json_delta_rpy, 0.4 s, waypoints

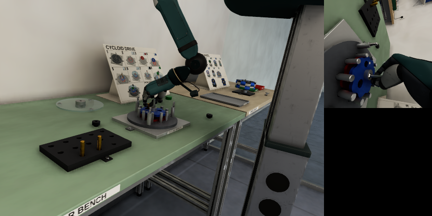R 381 55 69, 44 -37 -82, 65 76 1, 0, tips 15 38 124, 16 57 125, 7 45 63. Base. Camera 16 809 297, 36 -89 -27, -91 -41 12

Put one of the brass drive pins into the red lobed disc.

{"arm": {"position": {"x": 0.0, "y": 0.0, "z": -6.0}, "rotation": {"roll": 0.1, "pitch": 0.0, "yaw": 0.1}, "thumb": {"thumb_x": 1.1, "thumb_y": 9.8, "thumb_z": -3.2}, "index": {"index_x": 1.8, "index_y": -9.4, "index_z": -2.2}, "middle": {"middle_x": 0.0, "middle_y": 0.1, "middle_z": 0.0}}, "base": {"forward": 0.2, "left": 0.0, "turn_left": 0.0}}
